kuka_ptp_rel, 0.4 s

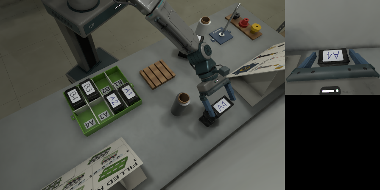R joints 15 68 30 67 57 -30 108, 887 -50 138, 81 -24 -54, -27 -96 1, 110. Torso joints 563. Camera 792 -460 741, -26 37 -89, 78 62 3

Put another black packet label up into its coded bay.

PTP_REL {A1 0.05, A2 -0.48, A3 0.00, A4 0.20, A5 0.67, A6 0.07, A7 -0.50}
GRIP(82.8)
